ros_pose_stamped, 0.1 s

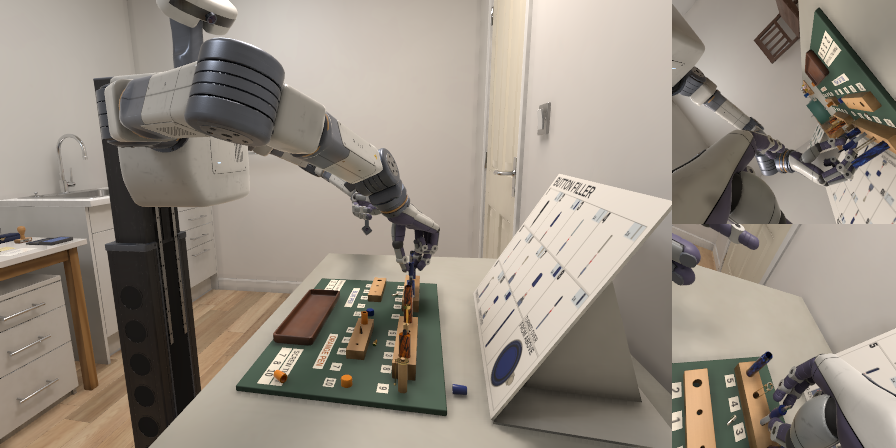R 544 -42 887, 0 0 -100, 71 71 0, 17, tips 15 32 123, 24 64 125, 6 64 125, -10 40 65, -21 39 59. L 476 111 974, 76 -65 0, 65 76 0, 96, tips 15 12 123, 23 -106 124, 6 -106 125, -10 -40 66, -21 -39 60. Base. Camera 570 -825 1121, -22 96 -18, 97 22 -3
right_pose: {position: {x: 0.5442, y: -0.0423, z: 0.8865}, orientation: {x: -0.383, y: -0.924, z: 0.000, w: 0.000}}
right_gripper: {position: 0.0174}
right_thumb: {thumb_x: 0.0152, thumb_y: 0.0319, thumb_z: 0.1235}
right_index: {index_x: 0.0235, index_y: 0.0644, index_z: 0.1254}
right_middle: {middle_x: 0.0061, middle_y: 0.0642, middle_z: 0.1249}
right_ring: {ring_x: -0.0099, ring_y: 0.0404, ring_z: 0.0651}
right_little: {little_x: -0.0215, little_y: 0.0392, little_z: 0.0591}
left_pose: {position: {x: 0.4763, y: 0.1108, z: 0.9744}, orientation: {x: 0.243, y: 0.664, z: -0.244, w: 0.664}}
left_gripper: {position: 0.0960}
left_thumb: {thumb_x: 0.0151, thumb_y: 0.0123, thumb_z: 0.1230}
left_index: {index_x: 0.0232, index_y: -0.1056, index_z: 0.1243}
left_middle: {middle_x: 0.0060, middle_y: -0.1062, middle_z: 0.1253}
left_ring: {ring_x: -0.0098, ring_y: -0.0401, ring_z: 0.0660}
left_little: {little_x: -0.0213, little_y: -0.0386, little_z: 0.0597}
base: {forward: 0.0000, left: 0.0000, turn_left: 0.000}

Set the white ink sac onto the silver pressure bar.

right_pose: {position: {x: 0.5439, y: -0.0414, z: 0.8915}, orientation: {x: -0.383, y: -0.924, z: 0.000, w: 0.001}}
right_gripper: {position: 0.0191}
right_thumb: {thumb_x: 0.0152, thumb_y: 0.0289, thumb_z: 0.1244}
right_index: {index_x: 0.0235, index_y: 0.0654, index_z: 0.1254}
right_middle: {middle_x: 0.0061, middle_y: 0.0652, middle_z: 0.1249}
right_ring: {ring_x: -0.0099, ring_y: 0.0404, ring_z: 0.0658}
right_little: {little_x: -0.0214, little_y: 0.0392, little_z: 0.0601}
left_pose: {position: {x: 0.4762, y: 0.1105, z: 0.9742}, orientation: {x: 0.243, y: 0.664, z: -0.244, w: 0.664}}
left_thumb: {thumb_x: 0.0151, thumb_y: 0.0120, thumb_z: 0.1231}
left_ring: {ring_x: -0.0099, ring_y: -0.0408, ring_z: 0.0665}
left_little: {little_x: -0.0211, little_y: -0.0387, little_z: 0.0597}
base: {forward: 0.0000, left: -0.0002, turn_left: 0.000}
